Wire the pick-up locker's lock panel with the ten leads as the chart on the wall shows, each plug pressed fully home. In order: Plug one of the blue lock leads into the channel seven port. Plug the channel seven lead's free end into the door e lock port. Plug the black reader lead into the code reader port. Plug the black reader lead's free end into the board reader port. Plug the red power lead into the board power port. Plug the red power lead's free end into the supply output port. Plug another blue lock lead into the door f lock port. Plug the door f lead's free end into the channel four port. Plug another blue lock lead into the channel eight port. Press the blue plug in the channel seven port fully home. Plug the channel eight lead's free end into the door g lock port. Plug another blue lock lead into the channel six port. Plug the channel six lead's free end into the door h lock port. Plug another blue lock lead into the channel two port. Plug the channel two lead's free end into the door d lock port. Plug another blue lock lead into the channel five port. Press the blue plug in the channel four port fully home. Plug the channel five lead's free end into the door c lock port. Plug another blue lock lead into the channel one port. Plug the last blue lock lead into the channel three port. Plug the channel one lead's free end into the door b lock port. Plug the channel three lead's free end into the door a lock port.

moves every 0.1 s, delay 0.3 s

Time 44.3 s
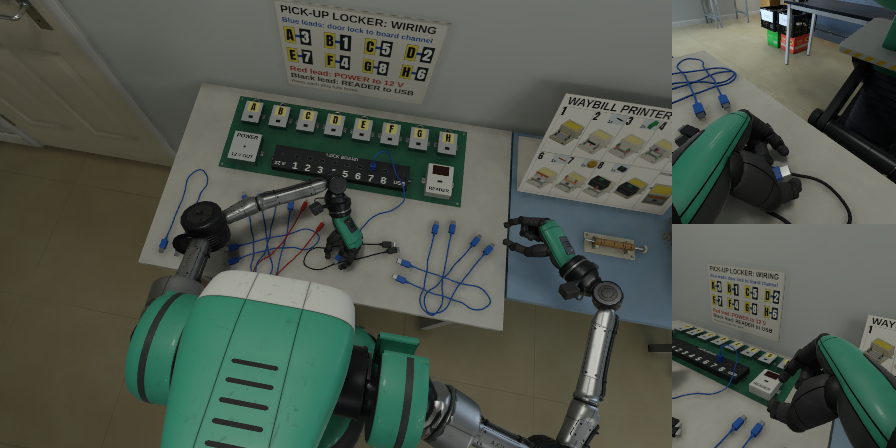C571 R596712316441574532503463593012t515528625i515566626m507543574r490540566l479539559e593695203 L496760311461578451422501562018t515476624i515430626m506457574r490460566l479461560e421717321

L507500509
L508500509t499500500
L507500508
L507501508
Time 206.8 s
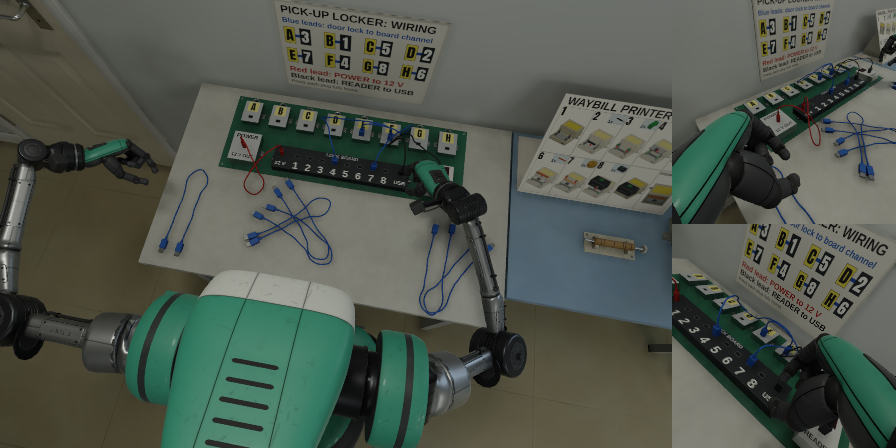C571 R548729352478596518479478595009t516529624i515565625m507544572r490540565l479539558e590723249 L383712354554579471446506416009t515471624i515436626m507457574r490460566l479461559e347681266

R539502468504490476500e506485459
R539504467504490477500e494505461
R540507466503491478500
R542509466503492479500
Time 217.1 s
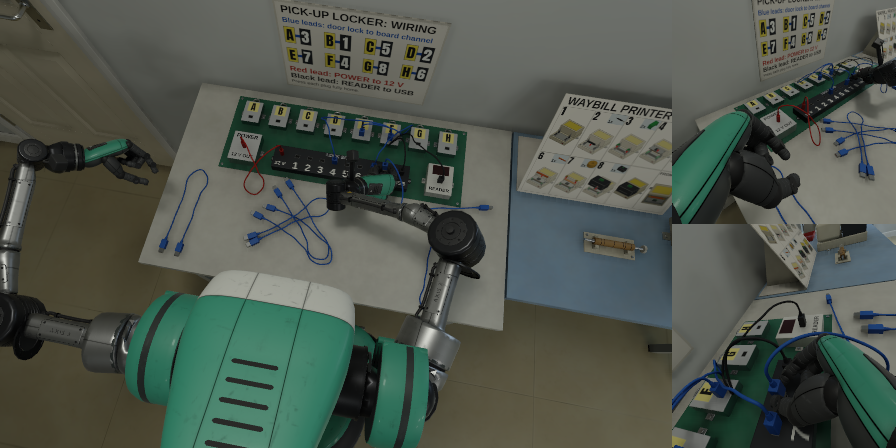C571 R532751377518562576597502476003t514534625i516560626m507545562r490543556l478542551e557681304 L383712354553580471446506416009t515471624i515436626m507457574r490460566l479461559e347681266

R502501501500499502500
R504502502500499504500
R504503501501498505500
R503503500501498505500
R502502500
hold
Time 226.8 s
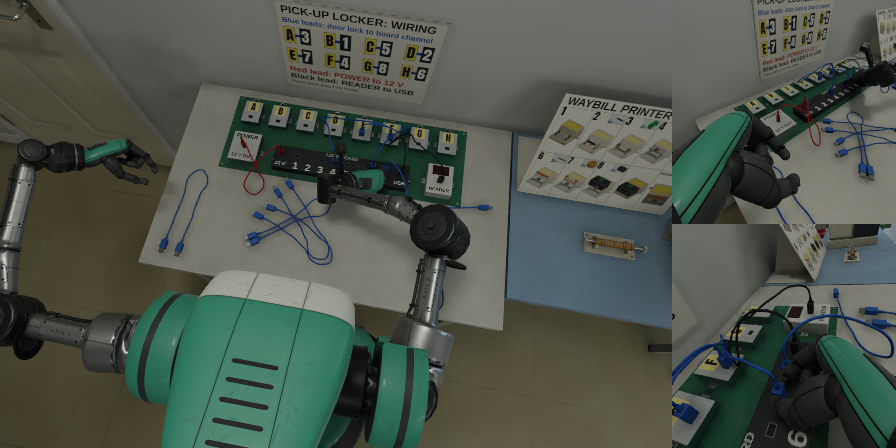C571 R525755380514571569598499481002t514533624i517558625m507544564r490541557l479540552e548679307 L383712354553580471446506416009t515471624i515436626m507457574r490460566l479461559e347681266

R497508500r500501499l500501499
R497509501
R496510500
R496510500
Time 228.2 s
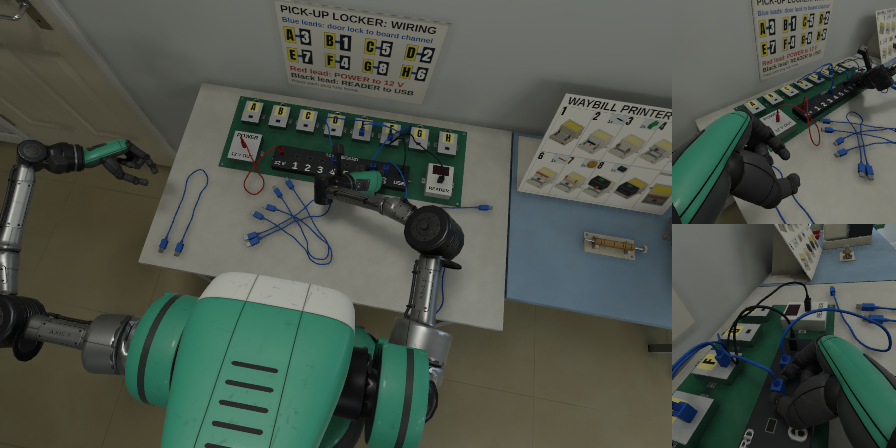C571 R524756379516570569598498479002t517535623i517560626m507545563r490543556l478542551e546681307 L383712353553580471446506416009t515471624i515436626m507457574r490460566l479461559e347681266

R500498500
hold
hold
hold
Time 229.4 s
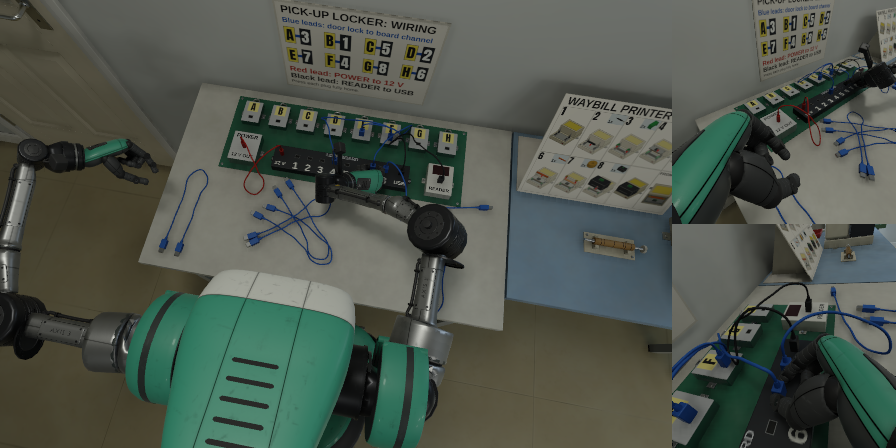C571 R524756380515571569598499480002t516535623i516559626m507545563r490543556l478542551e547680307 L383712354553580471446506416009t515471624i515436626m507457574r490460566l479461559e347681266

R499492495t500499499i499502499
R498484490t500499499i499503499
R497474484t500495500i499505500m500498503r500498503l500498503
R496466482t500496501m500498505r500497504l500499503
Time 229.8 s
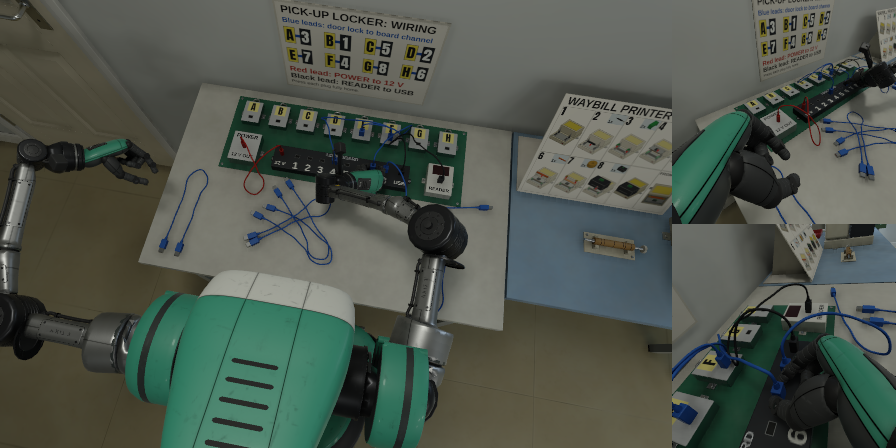C571 R524754379515571569598499480007t515532624i516562626m507545563r490543556l478542551e548679306 L383712354553579471446506416009t515471624i515436626m507457574r490460566l479461559e347681266

R496457485m500499508r500499505l501498506e510472491
R497453488r500499503l500500504e508470490
R498455491m500500504e502465489 Le500501500
R498462493m500500502r500500502l500500502e499470490
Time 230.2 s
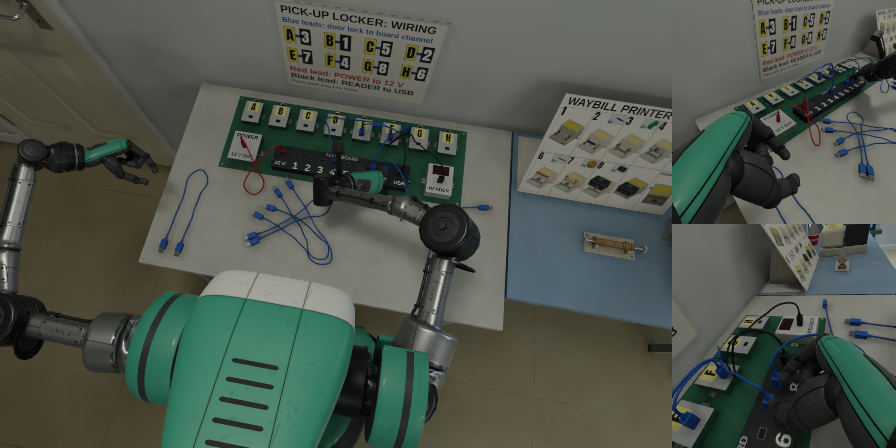C571 R523741373515571569598499480012t515528624i515567626m507543568r490541560l478541554e552671304 L383712354553579471446506416009t515471624i515436626m507457574r490460566l479461559e347681266

R498470495m500500502r500500502e499478492
R499478496m500500502
R500488498m499500502r500500502l501500501
Rm499501502r500500502
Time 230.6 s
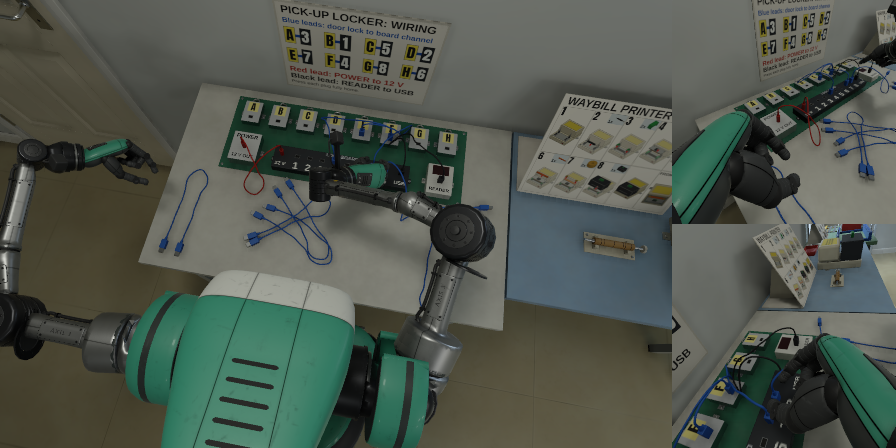C571 R522726370515571569598499480012t515527624i515567626m507543572r490540562l478540557e553660300 L383712354553579471446506416009t515471624i515436626m507457574r490460566l479461559e347682266

hold
Rr500500502l500499501
hold
hold
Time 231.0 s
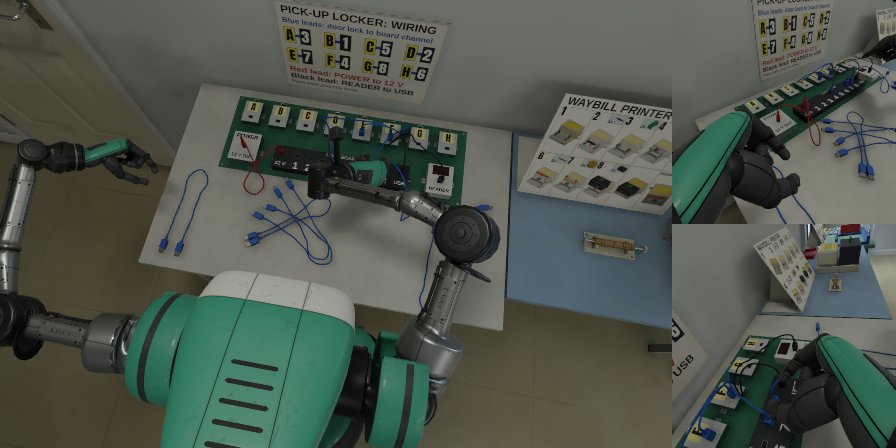C571 R522722369515571569598499480013t515527624i515567626m506544574r490540565l479540559e553657299 L383712354553579471446506416009t515471624i515436626m507457574r490460566l479461559e347681266

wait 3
B500501504
B501504517
B503509535
R498500500 B504513551
B505516561
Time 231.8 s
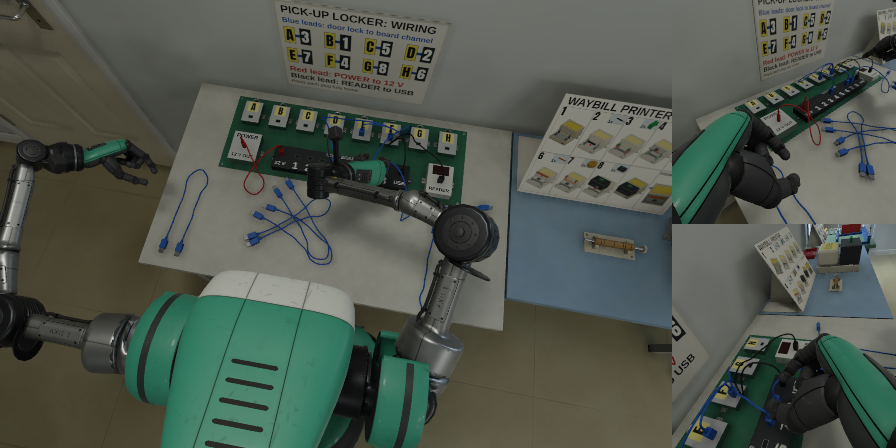C571 R520722370514571569598499481013t515527624i515567626m506544574r490540566l479539559e551657301 L381712352554580472448505415009t515471624i515436626m507457574r490460566l479461559e346681264

B505517566
B505516564
B504514556
B503510543
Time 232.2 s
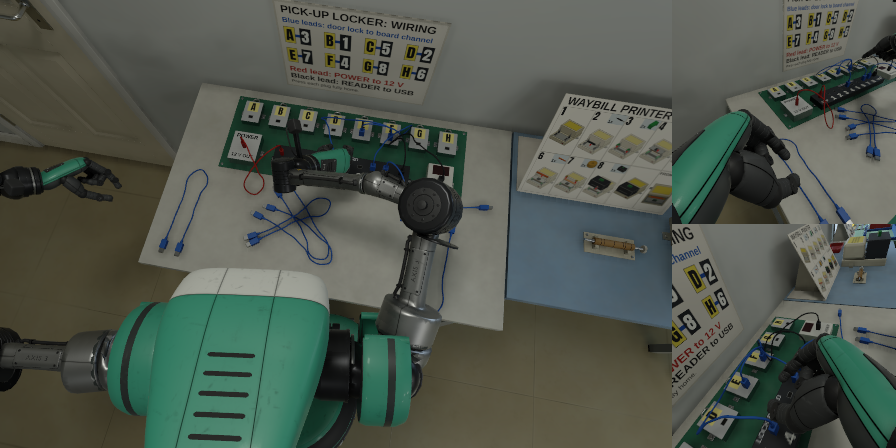C571 R490722379502571570600499498013t515527624i515567626m506544574r490540566l479539559e533657316 L356712339558579481463506407009t515471624i515436626m507457574r490460566l479461559e336681246

B502506526
hold
hold
hold
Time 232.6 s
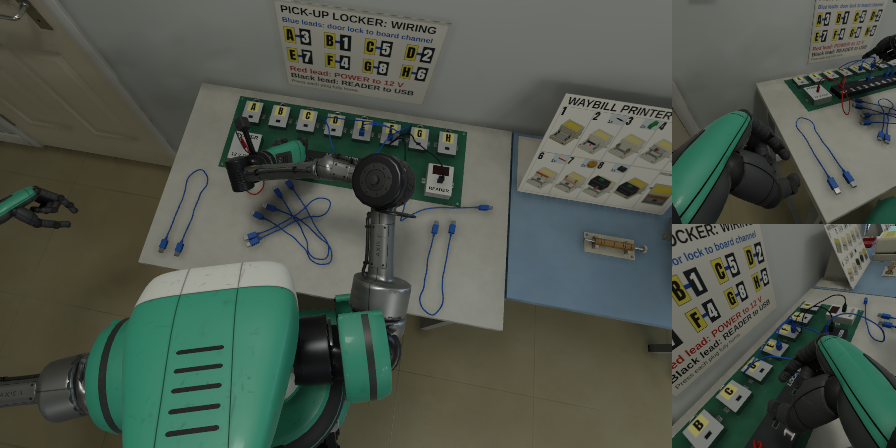C571 R468722382494571570600499510013t515527624i515567626m506544574r490540566l479539559e520657324 L340712326560579489474506404009t515471624i515436626m507457574r490460566l479461559e332681232

hold
hold
R509499497501503504500t500497500i500502499
R521500495503506510500i500503499
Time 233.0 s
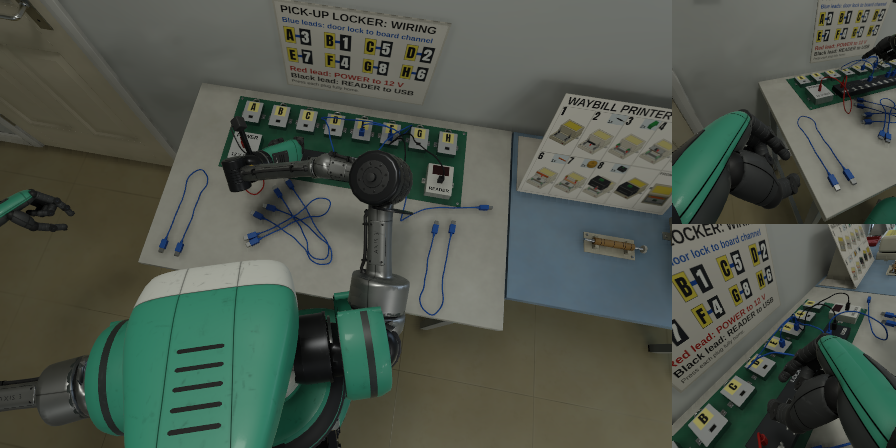C571 R467722382493571570599499511013t515527624i515567626m506544574r490540566l479539559e518657325 L339712325560580489475506403009t515471624i515436626m507457574r490460566l479461559e331681230

R532500493504509516500t500497500i500503500
R536501492505512520500
R538502491506515523500
R538502490507517524500
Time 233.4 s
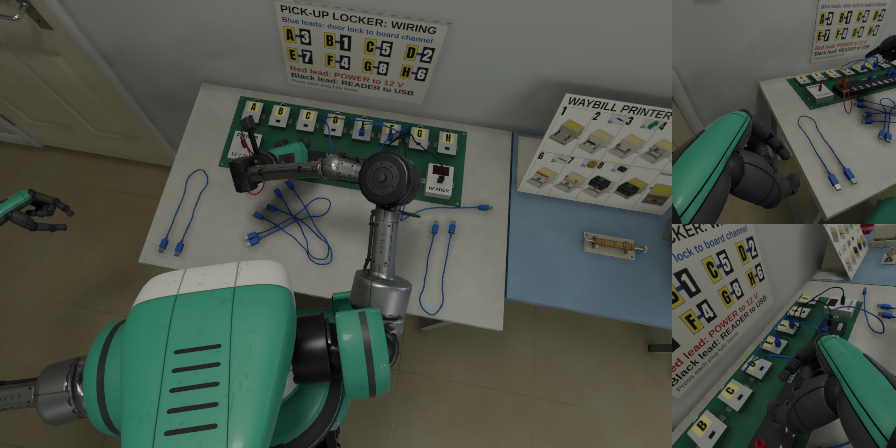C571 R474722381490568573599511503017t515525624i515569625m506544575r490540566l479539559e527657324 L339712325560579489475506403009t515471624i515436626m507457574r490460566l479461559e331681230

R536502490507519525500
R534502491507521525500
R532502492506523524500e534510482
R531501492506524523500
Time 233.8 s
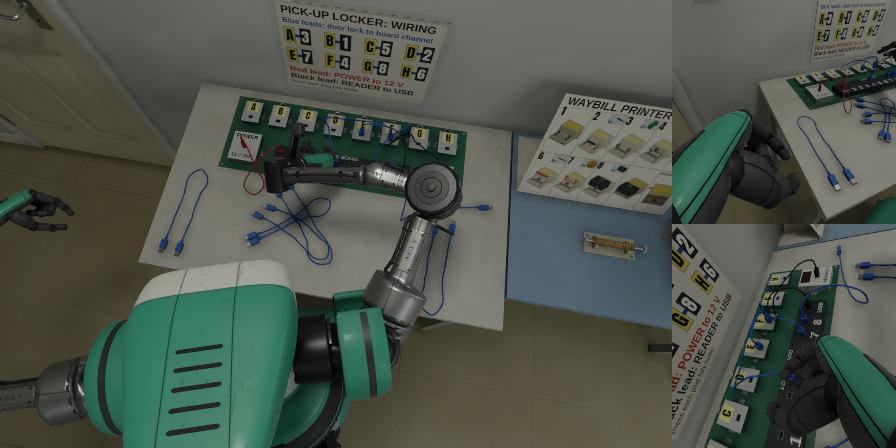C571 R489722377487556582588545483018t515524624i515570626m506544575r490540566l479539559e546661318 L339712325560579489475506403009t515471624i515436626m507457574r490460566l479461559e331681230

R529501492507525523500
R528502492507525522500
R527501493507526521500
R526501494507528520500
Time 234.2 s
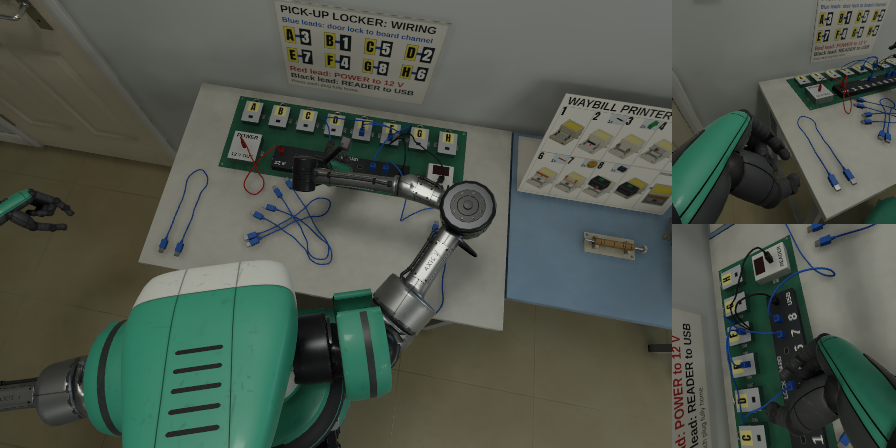C571 R502722374499546589558573463018t515524624i515570626m506544575r490540566l479539559e560666311 L339712325560579489475506403009t515471624i515436626m507457574r490460566l479461559e331681230

R525501494507529519500
R525501494508529518500
R525501494508529518500e513506483
R524500494508530517500
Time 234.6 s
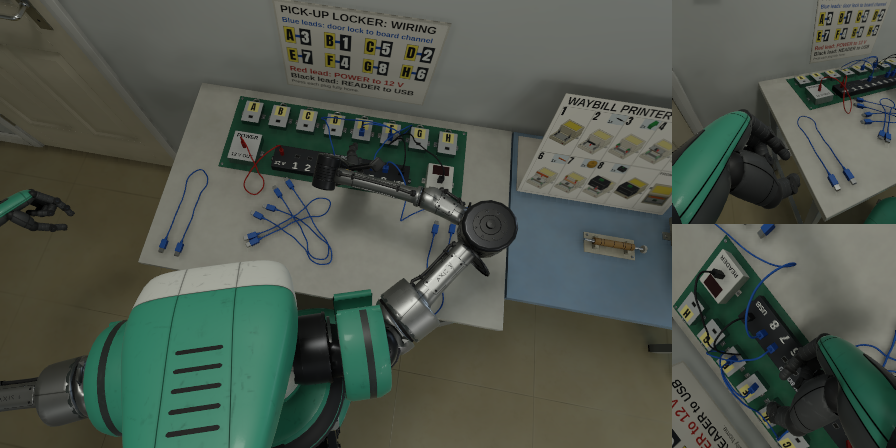C571 R514723372522540589518588456018t515524624i515570626m506544575r490540566l479539559e568671304 L339712325560579489475506403009t515471624i515436626m507457574r490460566l479461559e331681230

R524500495509530515500
R525500496509531514500
R525500496510531514500
R525500495510531513500
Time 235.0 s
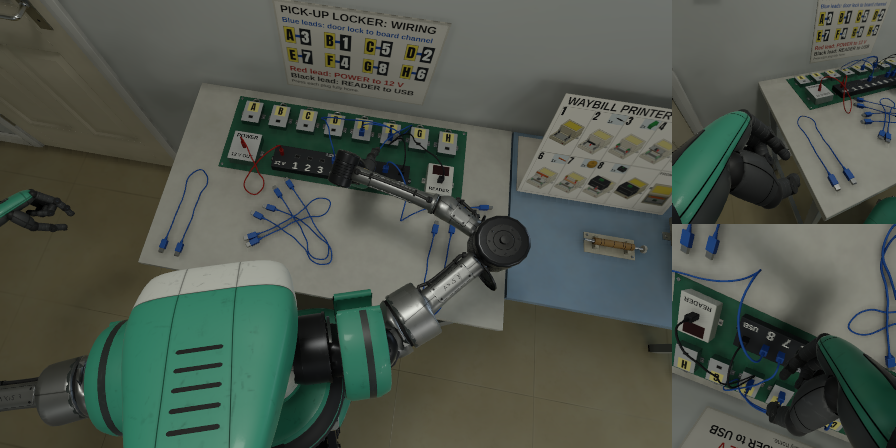C571 R524723369545539580483592465018t515524624i515570626m506544575r490540566l479539559e572673299 L339712325560579489475506403009t515471624i515436626m507457574r490460566l479461559e331681230

R525501495511531512500
R526500496512531511500
R527501496512531510500
R528501496513531509500
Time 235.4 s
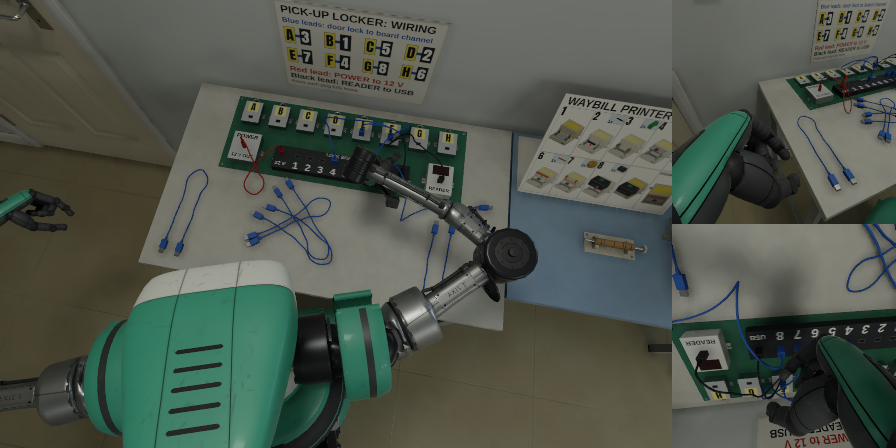C571 R535723367569540560455589492018t515524624i515570626m506544575r490540566l479539559e576677294 L339712325560579489475506403009t515471624i515436626m507457574r490460566l479461559e331681230

R529501496514530509500
R530501495515530508500
R532503494517529507500
R533504494518528506500
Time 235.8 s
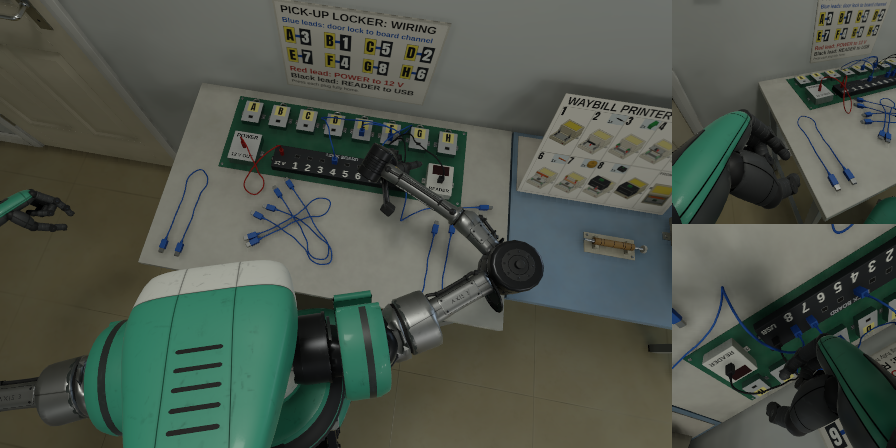C571 R548724364585544529448578534018t515524624i515570626m506544575r490540566l479539559e580680288 L339712325560579489475506403009t515471624i515436626m507457574r490460566l479461559e331681230

R534504494519526505500
R536505493520525504500
R538508492521524504500
R539511492522522504500
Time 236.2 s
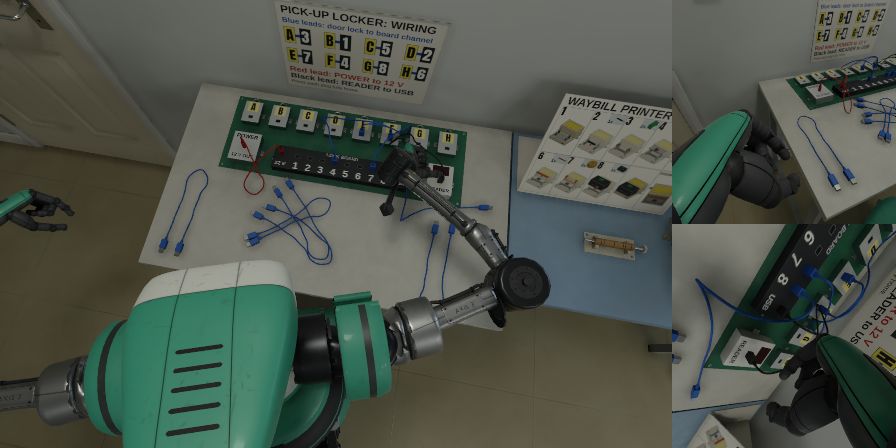C571 R562725361587548505462560570018t515524624i515570626m506544575r490540566l479539559e583684280 L339712325560579489475506403009t515471624i515436626m507457574r490460566l479461559e331681230

R540516491522519504500e504513468
R540521490522517503500e503514466
R537530491521513503500e501514468
R532535493520510503500
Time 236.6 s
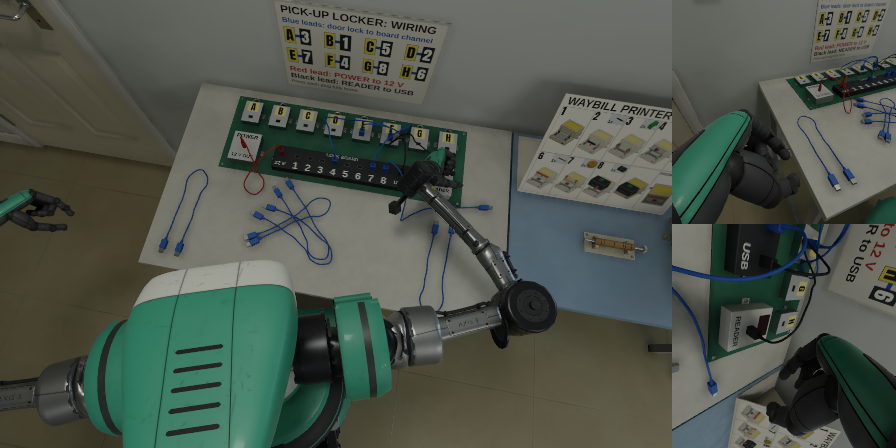C571 R578730357583555493486533593018t515524624i515570626m506544575r490540566l479539559e586688268 L339712325560579489475506403009t515471624i515436626m507457574r490460566l479461559e331682230

R526538494516507502500
R522535495512504501500
R517528498507502501500
R514521499
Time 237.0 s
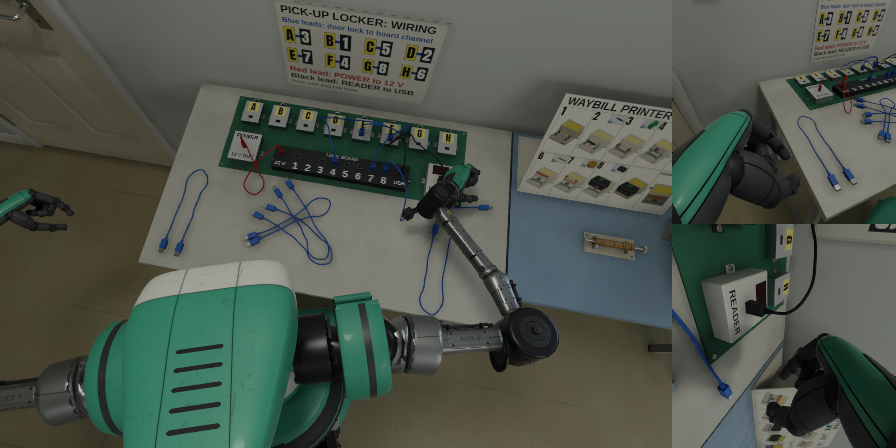C571 R591744354580560496501506600018t515524624i515570626m506544575r490540566l479539559e586692257 L339712325560580489475506403009t515471624i515436626m507457574r490460566l479461559e331681230

R507512500
hold
R500500500
hold
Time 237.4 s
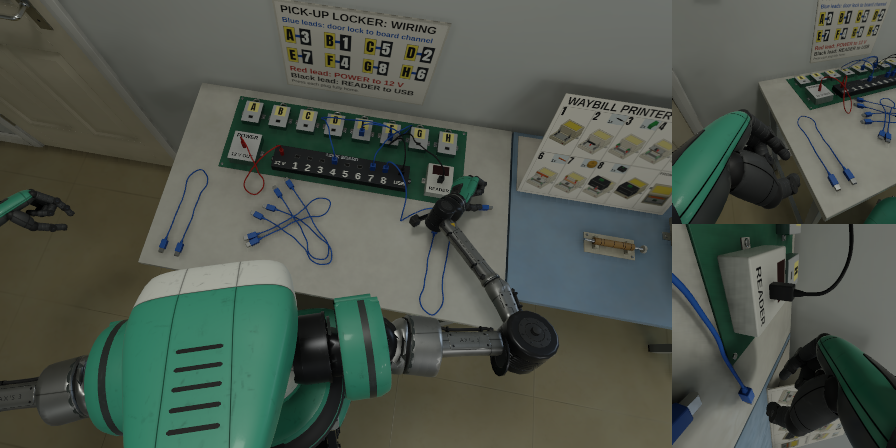C571 R597753354579562498503500600018t515524624i515570626m506544575r490540566l479539559e586692256 L339712325560580489475506403009t515471624i515436626m507457574r490460566l479461559e331681230

hold
hold
hold
R499500501
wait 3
R506508498t500503500i500497500m500500499
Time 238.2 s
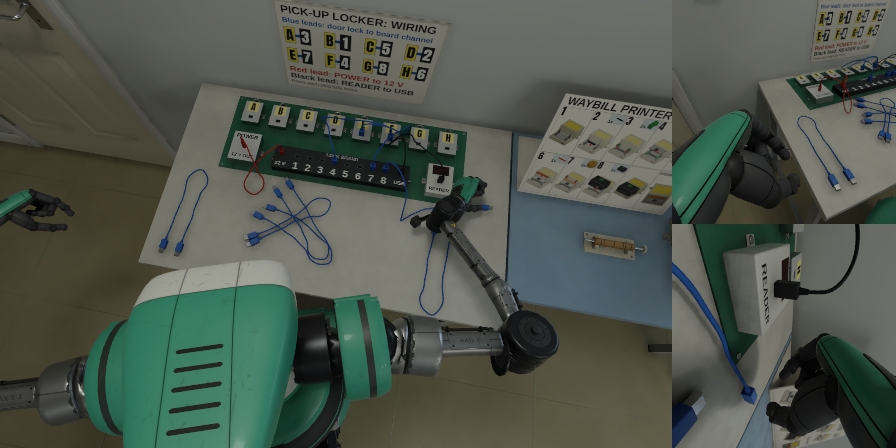C571 R597753354579562498502500600018t515524624i515570626m506544575r490540566l479539559e586692257 L339712325560580489475506403009t515471624i515436626m507457574r490460566l479461559e331681230

R511516496t500508499i500492499m500500497r500500498l500500498
R513521495500499501500t500503500i500497500m500499500r499500500l501500500e501495501
R512521496t500499500i500501500m500500501e500495502
R510517497r500500501l500500501
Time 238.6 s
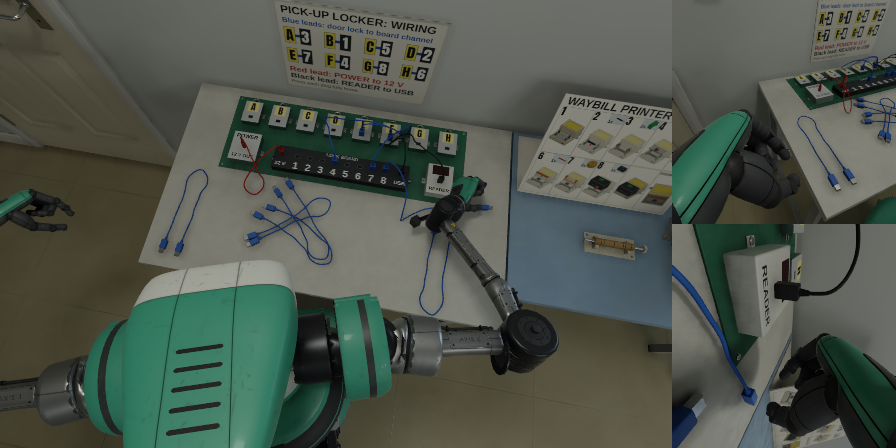C571 R598756354579562498503500600016t515525624i515569626m506544574r490540566l479539559e586692257 L339712325560579489475506403009t515471624i515436626m507457574r490460566l479461559e331681230

R508512499
R504507500
hold
hold
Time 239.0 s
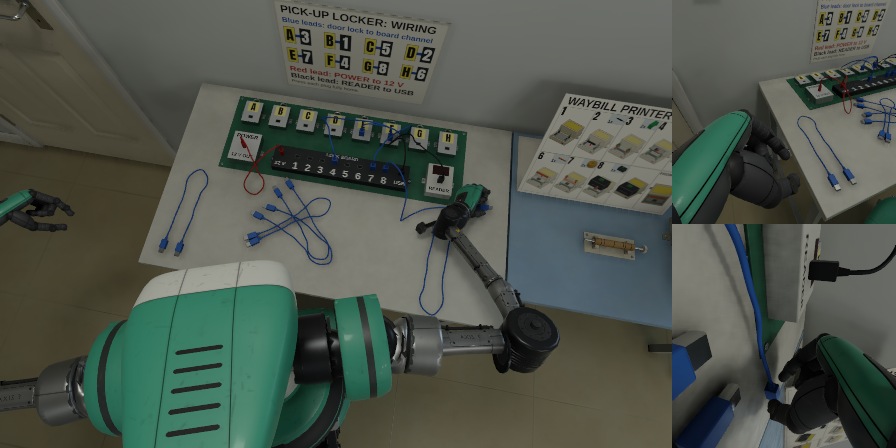C571 R603763352578562498502500600014t515526624i516568626m506544574r490540566l479539559e586690258 L339712325560580489475506403009t515471624i515436626m507457574r490460566l479461559e331681230

Ri499501500
Rt500502500i499497500
Rt500504500i500495500
hold
Rt501504500i501494500
Rt500504500i500494500
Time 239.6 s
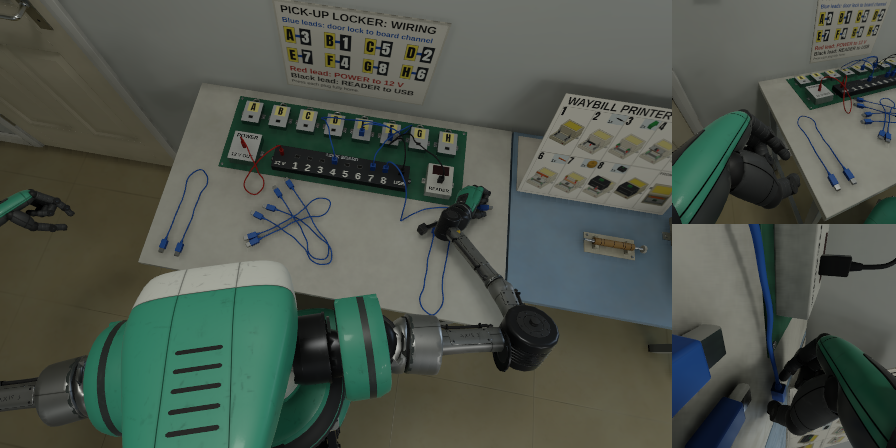C571 R603765352578562499502500600014t515526624i515567626m506544574r490540566l478539559e586690258 L339712325560580489475506403009t515471624i515436626m507457574r490460566l479461559e331681230

Ri500494500
Rt500503500i501493499
Rt500503500i501493499
Rt500504500i501493499
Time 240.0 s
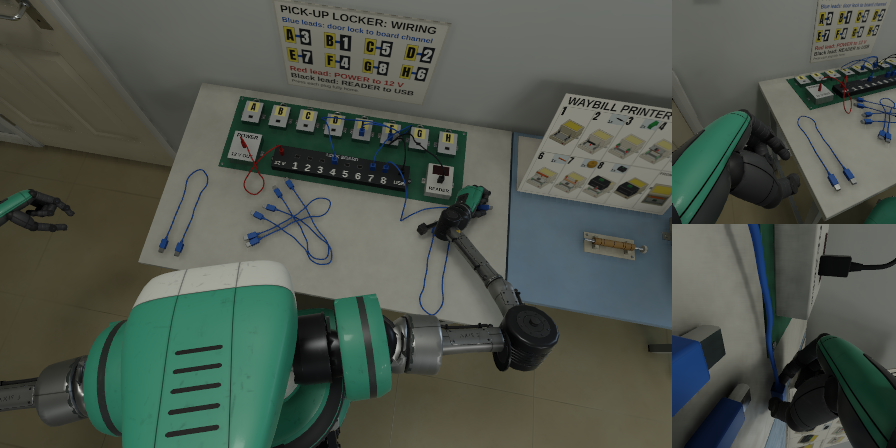C571 R603764352578562499502500600007t515531624i515562626m506544574r490540566l478539559e586690258 L339712325560579489475506403009t515471624i515436626m507457574r490460566l479461559e331681230

Rt500504499i501494498
Rt502514495i503485494m500500497r500500497l501500498
Rt503523491i505477489
Rt503524490i505476489m500500497r500500497l501501497
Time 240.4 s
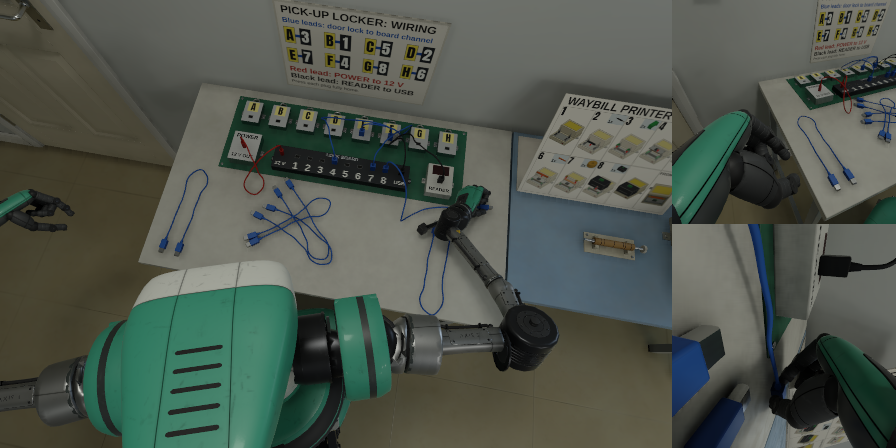C571 R603764352578562499502500600003t515533625i516558626m506544574r490540566l478539559e586690258 L339712325560579489475506403009t515471624i515436626m507457574r490460566l479461559e331681230

Rt502521492i504478491m500500497r500500497l501500497
Rt503523491i505477489m500500497r500500497
Rt503524490i505475488m500500497r500500497l500500498
Rm500500497r500500497l500500498
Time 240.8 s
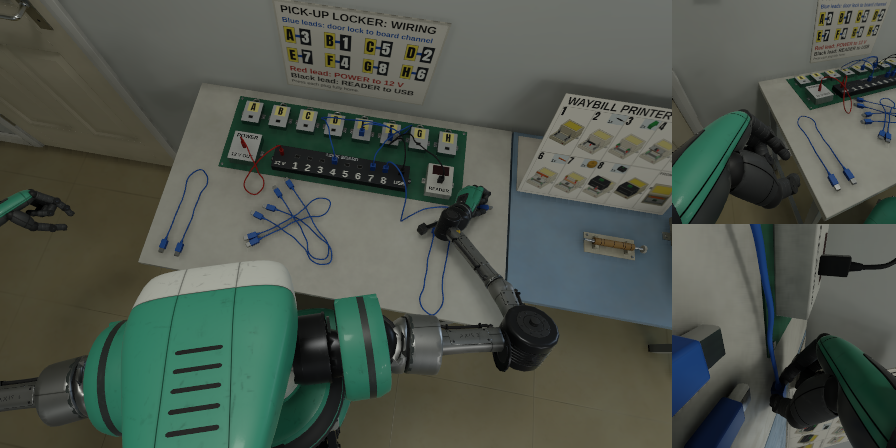C571 R603764352578562499502500600001t515534624i516556625m506544572r490540563l479539557e586690258 L339712325560579489475506403009t515471624i515436626m507457574r490460566l479461559e331681230

R500499500m500500497l500500498
R500489500m500500497r500501497l500501498
R500476500500500501500t502521492i504479490m500500497l500501498
R498463502501500505500t502513496i503486495m500500497
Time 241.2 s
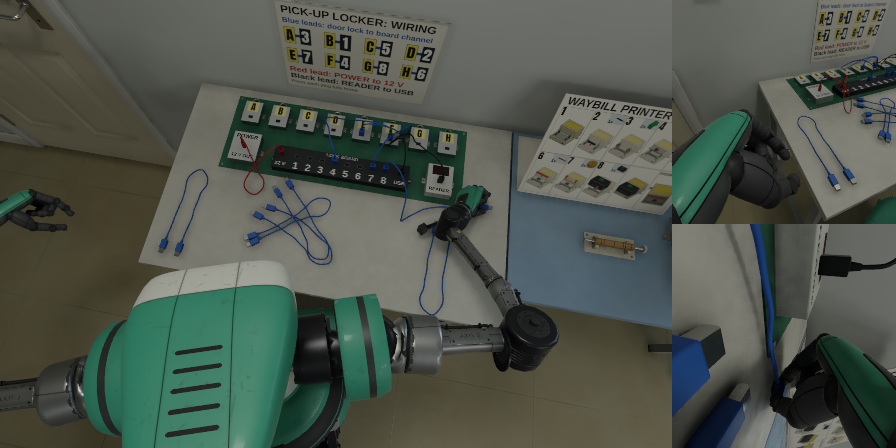C571 R603764352578562499502500600001t515535624i516556625m506544568r490540560l479539554e586690258 L339712325560579489475506403009t515471624i515436626m507457574r490460566l479461559e331681230

R496455503502500510500t501510497i502489496m500500497r499501499l500501499
R494450506504501516500t501512496i501487495m500501498l500501499
R493449508505501520500t502512496i501487495r499501499
R490451511506501523500t502515495i502485494r500501499
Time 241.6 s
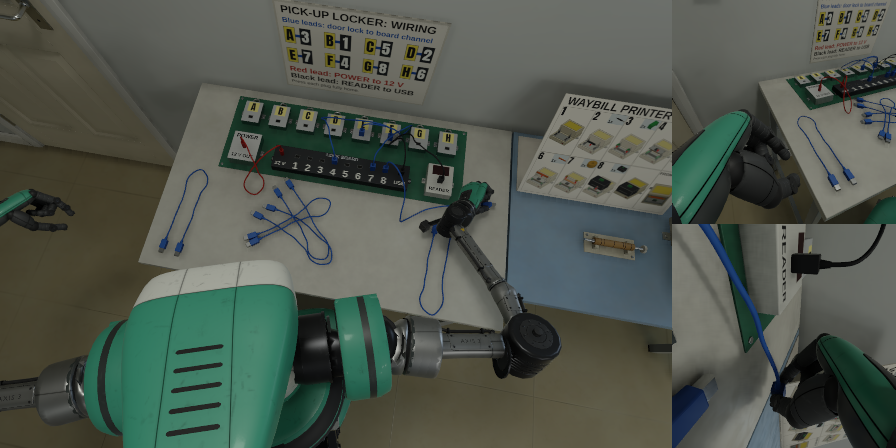C571 R603754353575566499502500600001t515534624i517557626m506544564r491541557l479540552e586690251 L339712325560580489475506403009t515471624i515436626m507457574r490460566l479461559e331681230

R487455513506501525500t503517494i503482493r500502499
R482463518505501527500t503520493i504480492e501503512
R477472523505502527500t502513496i502487495
R473482527504502528500t502511497i502489496
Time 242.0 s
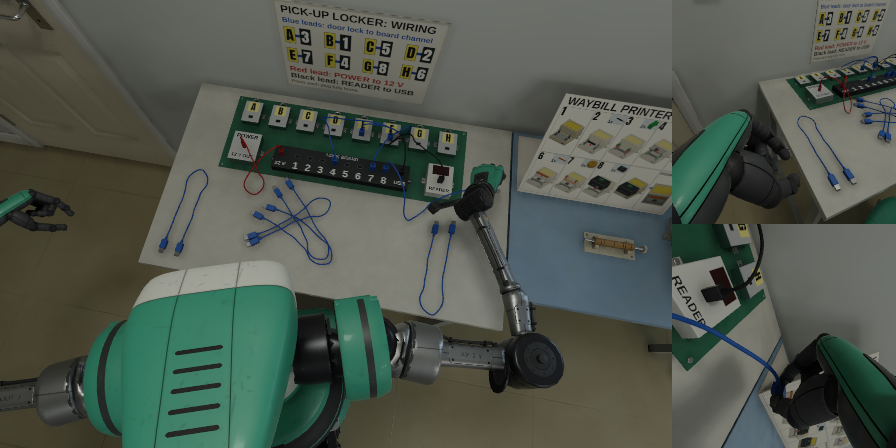C571 R598734357553584503504493600002t515534624i516556625m506545563r490542556l478541551e586690248 L339712325560579489475506403009t515471624i515436626m507457574r490460566l479461559e331681230

R472489528504502528500
R472496529504502528500
R473501530504502527500t502514495i502486495
R474506532503502527500t503517494i503484494
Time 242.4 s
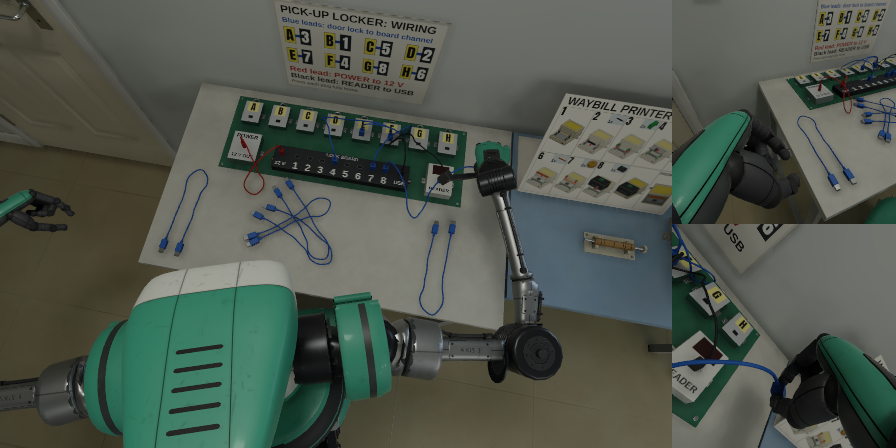C571 R587724367518598508510491599002t515534624i516556626m506545563r490543556l478541551e587690257 L339712325560580489475506403009t515471624i515436626m507457574r490460566l479461559e331681230

R475511534502502527500t503519493i503482492
R477517537502502526500t503521492i504479491
R480523538502502525500t503523491i504477489
R483528538502502523500t504525490i505476489
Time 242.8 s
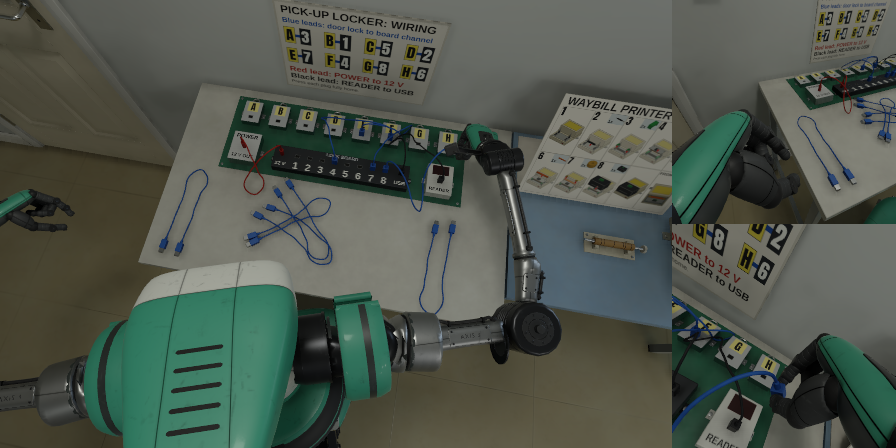C571 R576725378484598511516492598002t515534624i516557626m506545563r490543556l478541551e586688264 L339712325560580489475506403009t515471624i515436626m507457574r490460566l479461559e331681230

R486532536501502519500
R489535529501501513500
R491536521501501507500e488505529
R495532512
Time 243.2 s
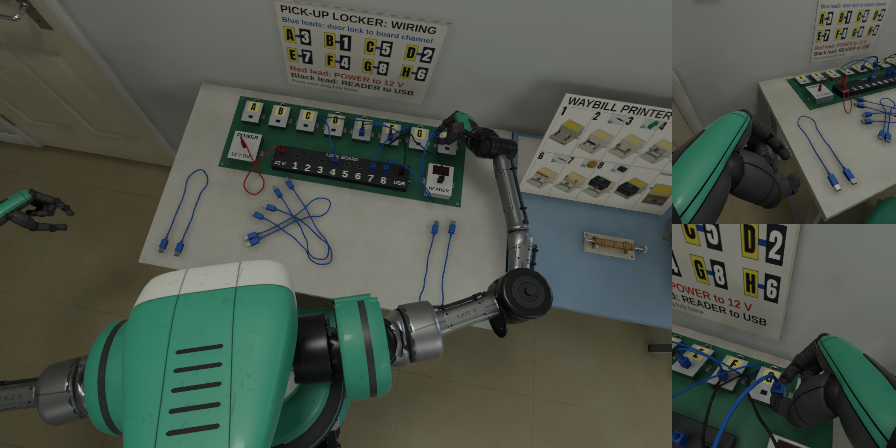C571 R565734395448584513521498598001t515534624i516556625m506545563r490543556l478541551e582685283 L339712325560580489475506403009t515471624i515436626m507457574r490460566l479461559e331681230

R498525506
R499516501
Rt503521492i504479491
R500501499t502514496i502486495l500501500
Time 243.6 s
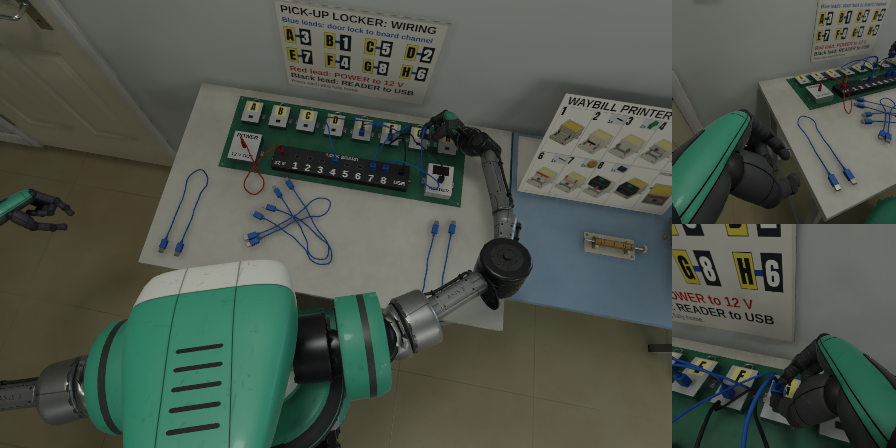C571 R562747403440579514522500597001t515534624i516556625m506545563r490543556l478541551e578688292 L339712325560580489475506403009t515471624i515436626m507457574r490460566l479461559e331681230

Rt502511497i502489496
hold
hold
hold
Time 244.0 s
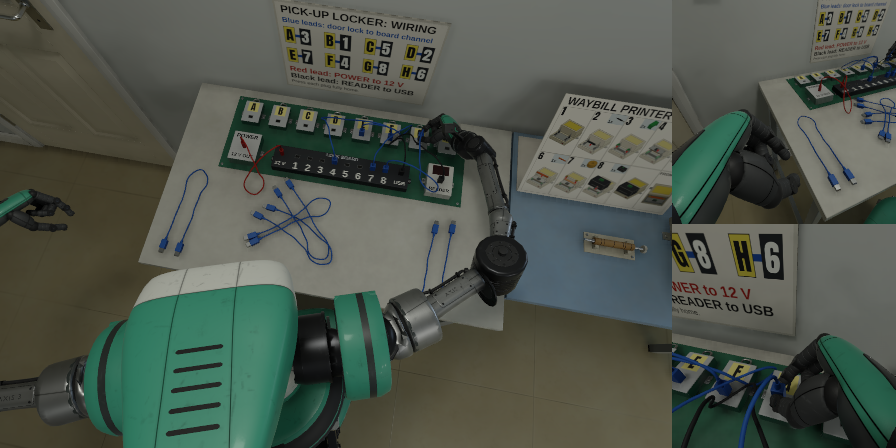C571 R561750403441579514522499597002t515534624i516557626m506545563r490543556l478542551e578688292 L339712325560580489475506403009t515471624i515436626m507457574r490460566l479461559e331681230

hold
R501502500499500502500
R501504499499500503500
R501506499499500502500
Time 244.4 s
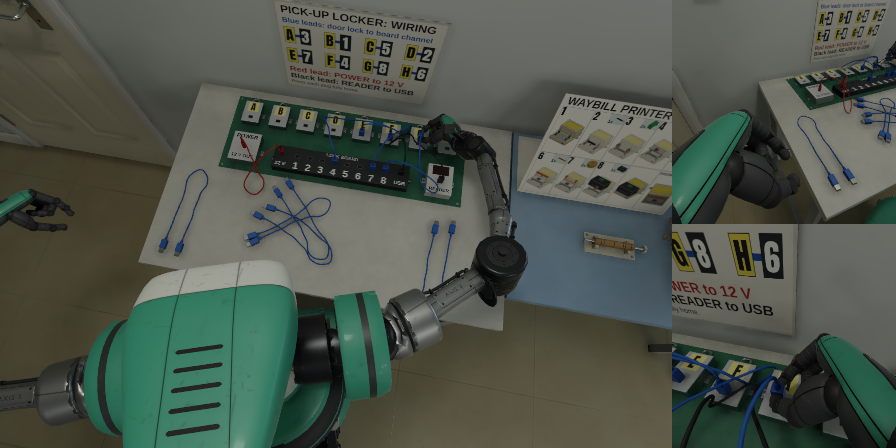C571 R561750403441579514522499597002t515534624i516556626m506545563r490543556l478542551e578688292 L339712325560580489475506403009t515471624i515436626m507457574r490460566l479461559e331681230

R500506500
R500506500
R500506500
R500506500
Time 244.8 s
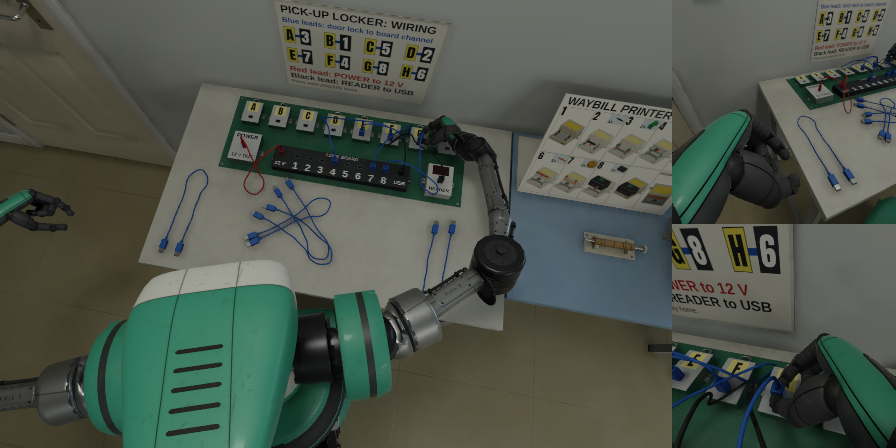C571 R562752403439578513523501597002t515534624i516556626m506545563r490543556l478542551e577689293 L339712325560580489475506403009t515471624i515436626m507457574r490460566l479461559e331681230

R500505500
hold
Rt502515495i502487495
Rt502517494i503485494
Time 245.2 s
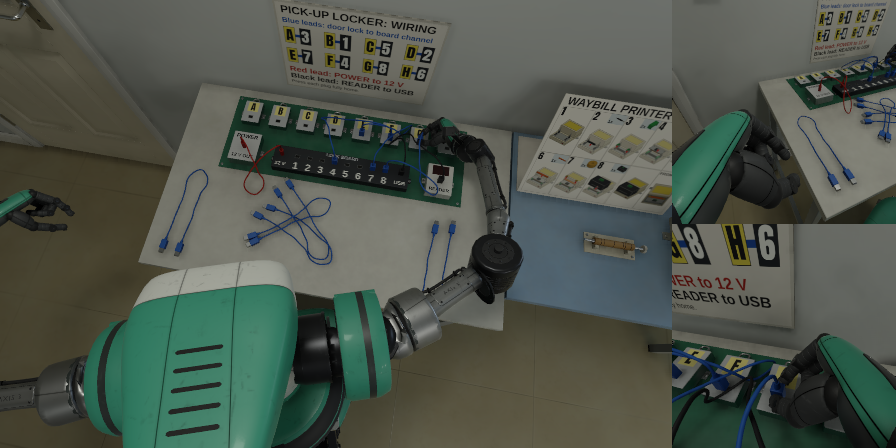C571 R562754403439578513523501597002t516533624i516556626m506545563r490543556l478542551e577690294 L339712325560580489475506403009t515471624i515436626m507457574r490460566l479461559e331681230

Rt502520493i503482493
Rt503525490i504477489e501506499
R500503499501498500500t503532485i505470484
R500505498502497500500i506469483
